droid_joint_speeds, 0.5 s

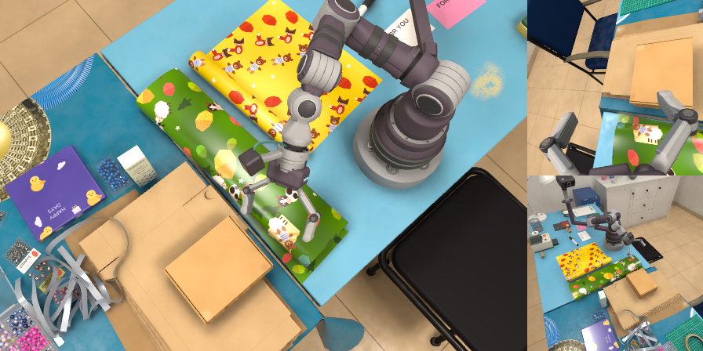R joints 33 83 118 114 62 12 123, 237 221 196, 13 75 -64, 89 -38 -26, 92. Camera 250 365 863, 1 -32 -95, -100 -7 1

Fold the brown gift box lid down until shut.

done
